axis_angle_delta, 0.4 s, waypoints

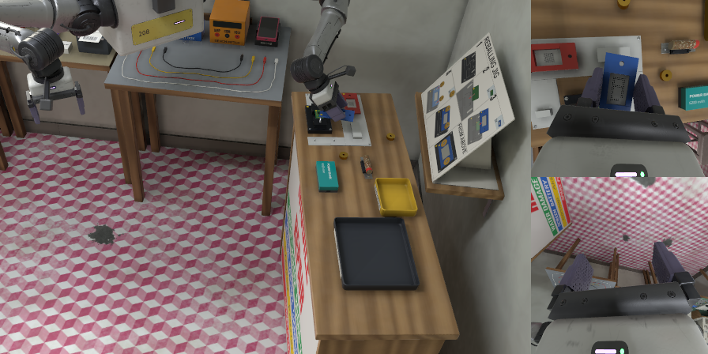R 416 -445 299, 4 2 -100, -24 -97 -3, 94. L 573 337 85, 47 46 -75, 70 -71 1, 49. Base. Camera 1622 -723 1262, -56 43 -71, 56 83 5

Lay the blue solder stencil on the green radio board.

right position: 0.0 0.0 0.0; rotation: -0.79 0.61 -0.01 0.1
left position: -2.6 -1.0 -0.1; rotation: 0.00 0.01 -1.00 34.1; gripper: 3.9
base: 0.0 0.0 0.0
